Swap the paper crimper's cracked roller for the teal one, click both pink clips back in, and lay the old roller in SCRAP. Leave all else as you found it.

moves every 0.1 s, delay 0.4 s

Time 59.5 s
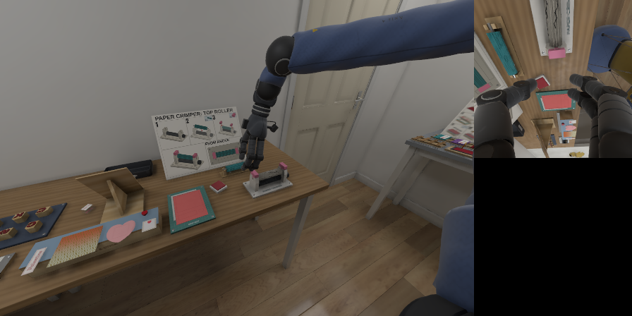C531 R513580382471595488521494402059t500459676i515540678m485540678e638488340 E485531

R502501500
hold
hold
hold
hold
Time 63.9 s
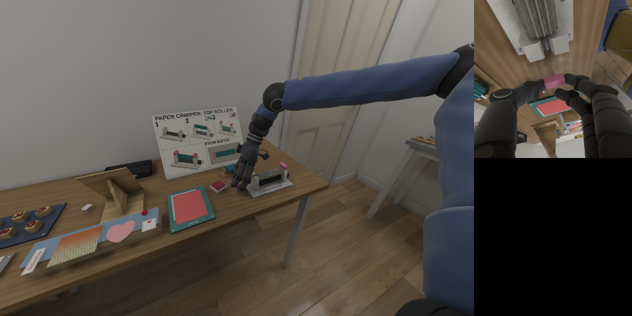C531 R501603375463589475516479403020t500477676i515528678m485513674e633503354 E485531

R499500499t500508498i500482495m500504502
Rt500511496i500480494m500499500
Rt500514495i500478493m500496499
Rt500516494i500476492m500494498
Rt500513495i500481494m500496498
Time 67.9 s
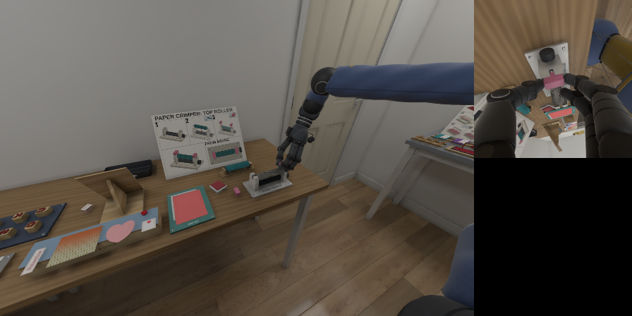C531 R551592397460589477516482403027t500474677i515527679m485521679e658508332 E485531

Rt500523490i500475492m500489496
hold
Rm500498500
Ri500474491
Rt500521491
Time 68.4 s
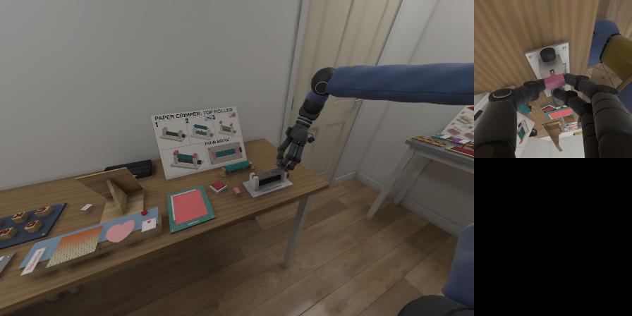C531 R551593397460589477516482403017t500477675i515527678m485507672e658508332 E485531

hold
R500496497
R500492498
R500487498
R502485499
R508490503t500520492i500472490e499494498
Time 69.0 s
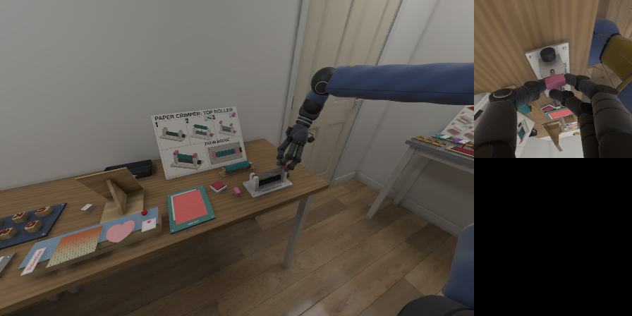C531 R551592397460589477516482403015t500478675i515528679m485503671e658508332 E485531

R517499508499500499500
R526510513
R532519516499500499500
R533527515499500499500
R529531513499500499500e500509505
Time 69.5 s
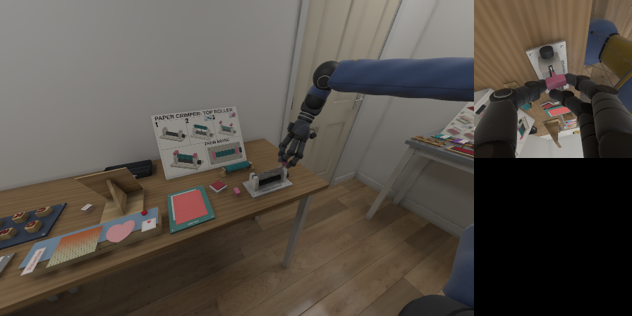C531 R553588397460589477516482403014t500479675i515529679m485503671e658506331 E485531

R518531508499500499500
R508527504
R502520500
R500511499
R499504498
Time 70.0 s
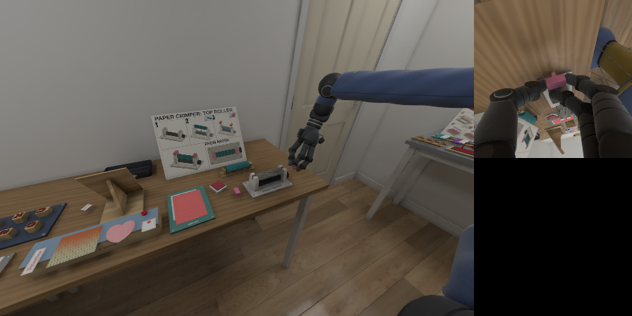C531 R569599405461588474516479404014t500479675i515529679m485503671e659509332 E485531

R499500499
hold
hold
R499500499t500510497i500485496
R499501499t500499500i500499500e501506502
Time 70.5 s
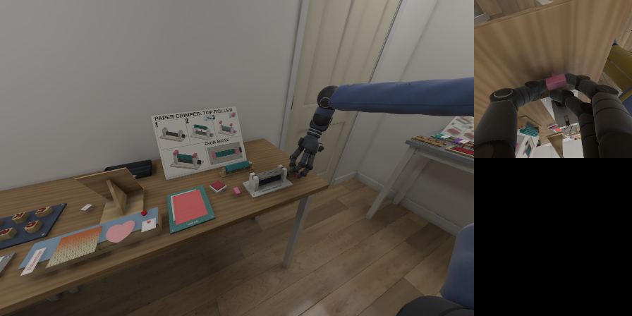C531 R571609406461588474516479404014t500479675i515529679m485503671e659513333 E485531

Rt500498500i500501500m500502500e501507502
R499500498t500497500i500502500m500503500
R499495498t500496500i500502499m500505500
R499489498t500490501i500506499m500515503e501503501
R498479498503499499500t500481501i500513499m500527505
R496471497507498497500t500480501i500516499m500533505
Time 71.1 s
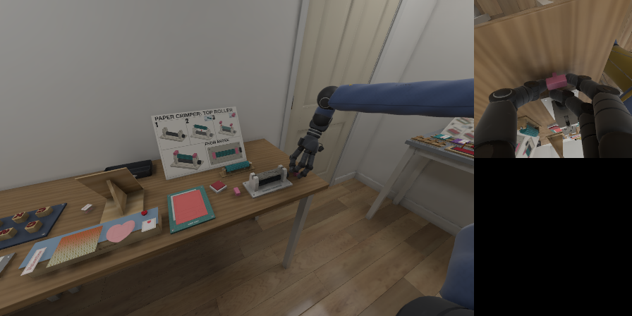C531 R571609407461589474516479404018t500478675i515532679m485505671e660514333 E485531

R489465492512497496500t500485501i500509500m500526504
R481465488515496495500i500502500
R473471483517495494500m500507501
R467479480517495494500e502489490
R463487478517495494500e499489494
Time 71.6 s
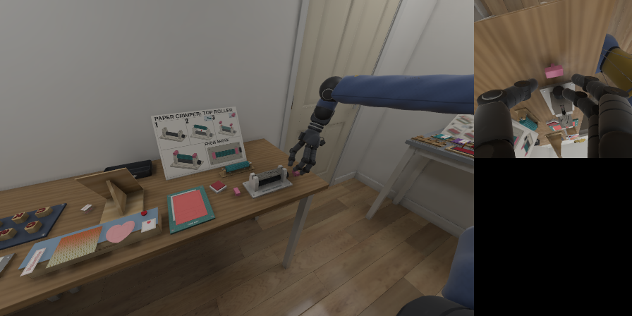C531 R569599405465592482518488402064t500456676i515547678m485538677e662512329 E485531

R462492477517495494500e497489498
R462497477517495495500e494489501
R463499477517495495500e491487504
R465501478516495495500e486485508
R469503481514496496500e484485510
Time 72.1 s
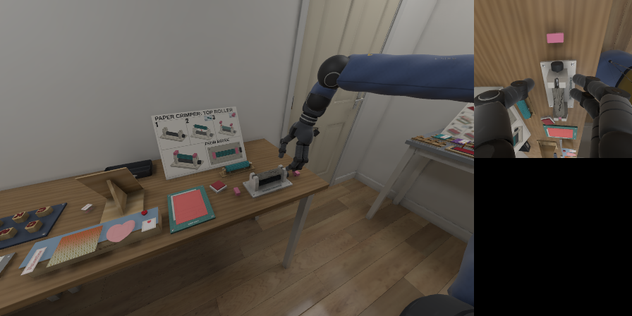C531 R553589396477597510527517405069t500453677i515546678m485545678e662505326 E485531

R478508486510497497500
R488512492507498498500
R495513496
R498510498
R499505498
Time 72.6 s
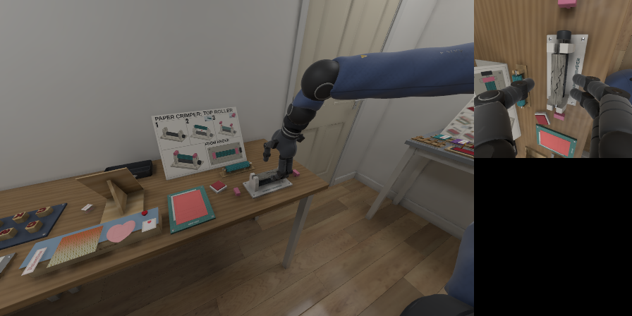C531 R536591388484592534536538415069t500453677i515546678m485545678e653496331 E485531

hold
R499499499
hold
hold
hold
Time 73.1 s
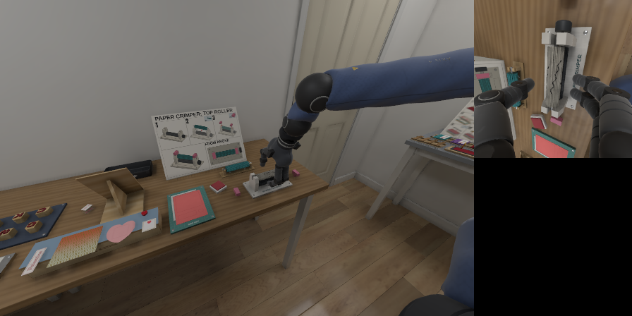C531 R535596387484592537537540416069t500453677i515546678m485545678e652497333 E485531

R500501499t500508500i500491500m500492500
R500503499t500512500i500488500m500488500
R500504500t500512500i500488500m500488500
R499503500t500512500i500487500m500488500
R499502500t500512500i500487500m500488500
Rt500512500i500487500m500488500
Rt500507498i500495498m500495498
Rt500515495i500489496m500489496
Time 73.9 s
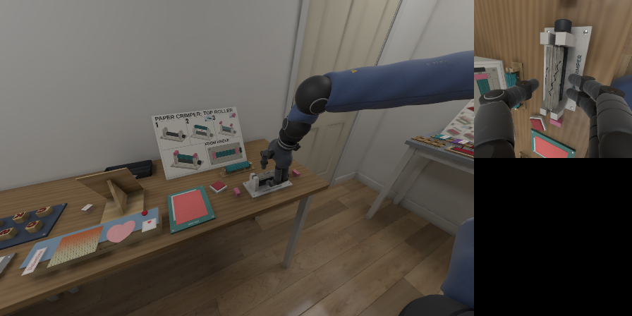C531 R535598387484592537537540416049t500464677i515536678m485535678e652498334 E485531

Rt500521491i500484494m500484494
R500497498t500523490i500482494m500483494
R500493498t500524490i500482494m500482494
R499488498e503497494
R499481499t500524489i500482493e502493492
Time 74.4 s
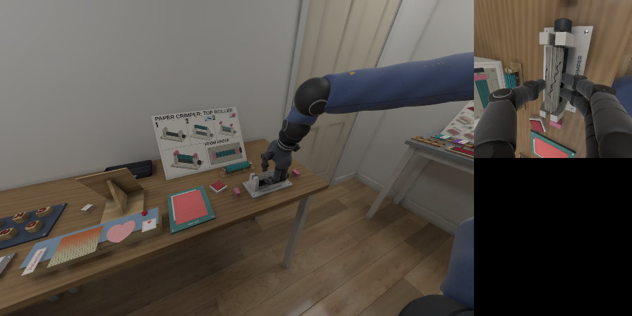C531 R535599387484592537537540416025t500476676i515523678m485523677e652499334 E485531

R498476502
R497479511498500499500
R495487522496500498500
R493498534494500497500e480494517
R493506543494500497500e475495522
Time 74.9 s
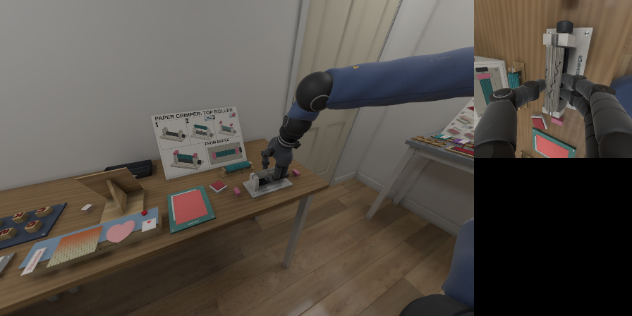C531 R535593387484592537537540416023t500477676i515522677m485522677e652495331 E485531

R497510547494500497500e476500523
R504511547494500497500e479503521
R514512545494500497500e484507518
R521513542494500497500e488508515
R524516537495500497500e490509514
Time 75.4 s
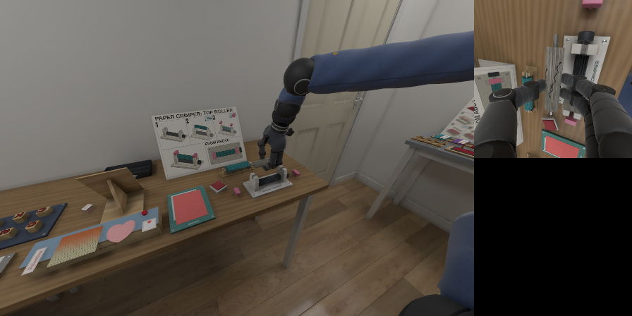C531 R533591404487595528538530413023t500477676i515522677m485522677e640491341 E485531

R523520531495500497500e490510515
R515522520496500497500e490510514
R508522509497500498500
R502516502
R500510499
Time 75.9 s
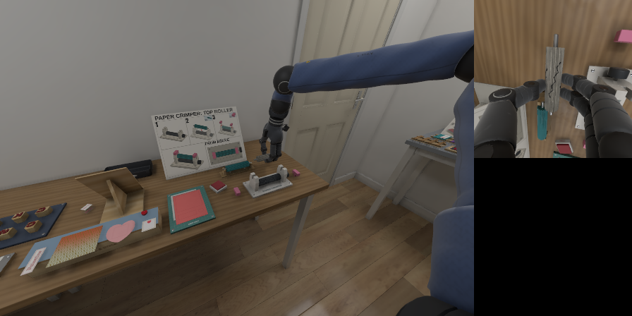C531 R542600426492599515540517410023t500477676i515522677m485522677e632494349 E485531

R500504498
hold
R499498499
hold
hold
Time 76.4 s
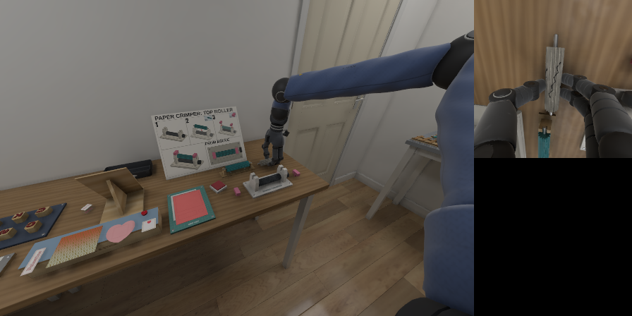C531 R546609430495599511540512409023t500477676i515522677m485522677e631498352 E485531

hold
R500500499t500512495i500491497m500491497
R499501499t500499500i500499500m500499500
Rt500499500i500501500m500501500
Rt500498500i500503500m500503500
R500496499t500498500i500505500m500504500
R500491499t500493500i500510501m500509501
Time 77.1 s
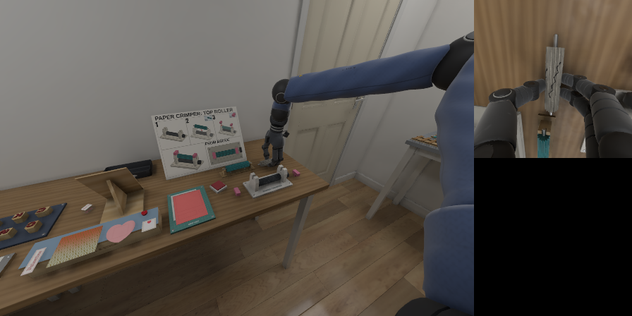C531 R546610430495599511540512409023t500476676i515522677m485522677e631498352 E485531

R499484498t500483500i500517501m500517501
R496481497501500500500t500481500i500518500m500518500
R489482494503500500500t500487500i500513500
R479484491504500501500m500507500e497493498
R468487486505500502500e495493500
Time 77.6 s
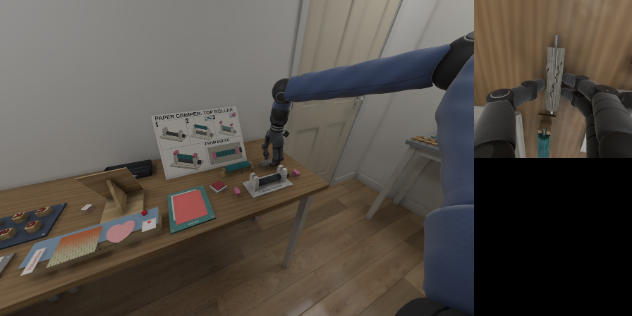C531 R546608430495599511540512409037t500469676i515530678m485529678e631497352 E485531

R460489483506500503500e493495502
R455491481508500504500e491496503
R453491480508500504500e489496505
R453492479508500504500e486496507
R454494480508500504500e484496508
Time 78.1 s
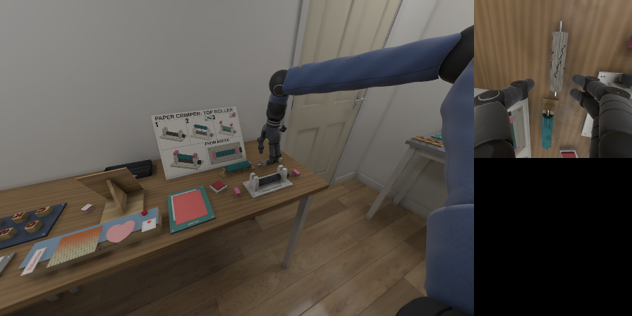C531 R535600426493598518540519410069t500454676i515545678m485545678e628493351 E485531

R459497482507500504500e484498508
R465500485505500503500e485498508
R476504489504500503500
R485507493503499502500
R494508496
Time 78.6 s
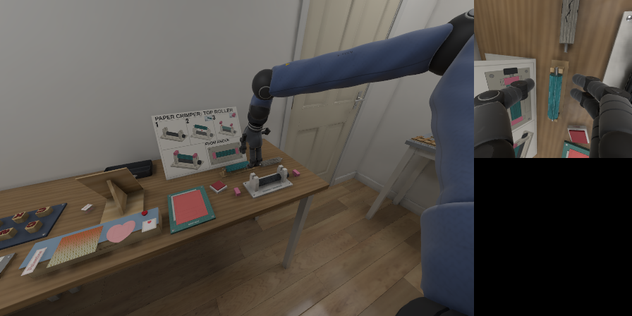C531 R511597417487594532538535414069t500453676i515545678m485545678e619488354 E485531

R498508498
hold
hold
hold
R499499499
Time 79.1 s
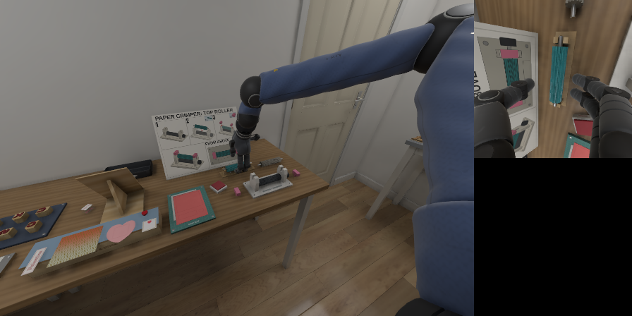C531 R502600413484591537537540416069t500453676i515545678m485545678e615489357 E485531

hold
hold
hold
R500503499t500504500i500496500m500496500
R500508500t500512500i500488500m500488500
R501511500t500512500i500488500m500488500
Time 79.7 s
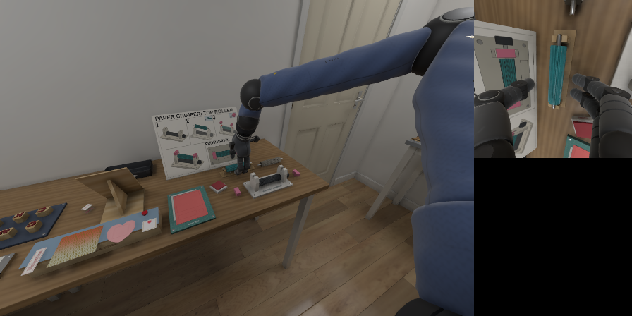C531 R502601413483592537537540416069t500453676i515545678m485545678e615490357 E485531

R501510500t500512500i500488500m500488500
R500506500t500512500i500488500m500488500
Rt500512500i500488500m500488500
R499498499t500501499i500498499m500498499
R499498500501501500500t500501499i500497498m500497498
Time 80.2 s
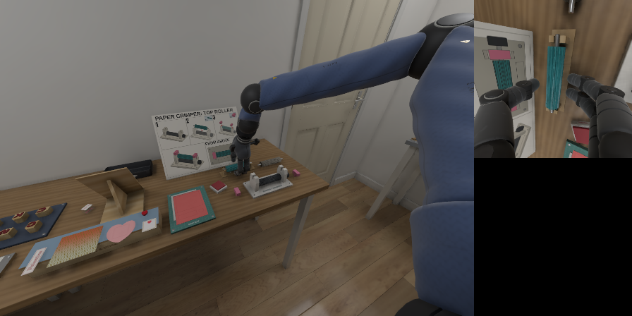C531 R502606414483592537537540416045t500466677i515533678m485534678e615493359 E485531

Ri500496498m500496498
R499497500t500501499i500497499m500497499
R499493500e501498498
R499488500i500496499m500496499e502495496
R500482498t500502500i500495499m500495499e504494494
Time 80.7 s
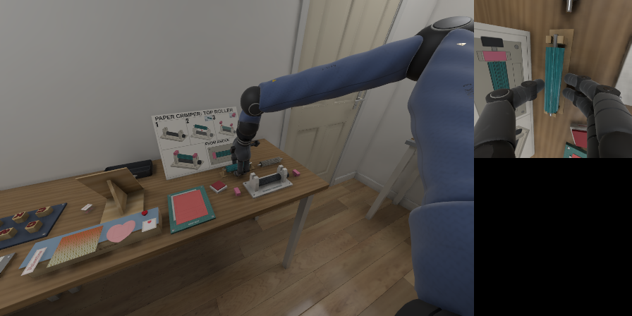C531 R502607414484592537537540416034t500473676i515530678m485530678e615493359 E485531

R503479496m500496499e508494492
R511477490t500500502i500499501m500498501e517494487
R520477482t500502501i500497501m500497501e526496482
R529478475t500503501i500497501m500497501e535498477
R534480472t500504500i500495500m500495500e540501474
